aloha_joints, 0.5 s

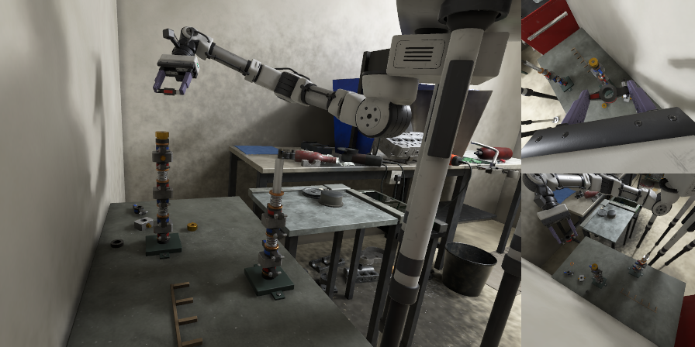R joints 28 99 -73 64 -47 93 -66, 801 186 1179, -26 65 -71, 93 37 0, 67. Torso joints 669. Base. Camera 159 811 1167, 45 -86 -25, -88 -48 8
[0.491, 1.731, -1.267, 1.118, -0.813, 1.629, -1.143, 0.61, 0.669, 0.000, 0.000, 0.000]

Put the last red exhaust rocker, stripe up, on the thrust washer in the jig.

[0.457, 1.725, -1.244, 1.125, -0.777, 1.747, -1.239, 0.52, 0.669, 0.000, 0.000, 0.000]
